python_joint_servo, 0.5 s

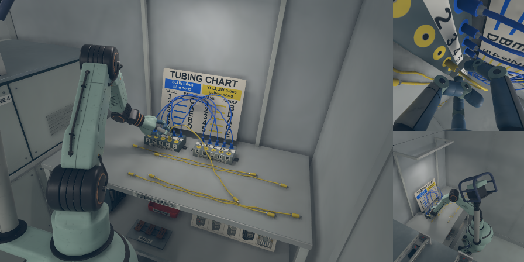R joints -18 33 106 -83 55 145, 555 -15 78, 46 -68 -57, 25 -52 82, 28, tips 0 28 100, 17 9 146, -17 10 146. Torso joints 252. Base. Camera -447 -423 712, 84 22 -49, 28 -96 4
arm.servo_j([-0.322, 0.574, 1.849, -1.457, 0.965, 2.531])
arm.gripper.move(0.028)
arm.move_thumb(0.000, 0.028, 0.100)
arm.move_index(0.017, 0.009, 0.146)
arm.move_middle(-0.017, 0.010, 0.146)
torso.move(0.252)
base.move(0.000, 0.000, 0.000)

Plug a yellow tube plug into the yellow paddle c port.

arm.servo_j([-0.344, 0.543, 1.863, -1.430, 0.982, 2.513])
arm.gripper.move(0.029)
arm.move_thumb(0.000, 0.029, 0.102)
arm.move_index(0.016, 0.009, 0.146)
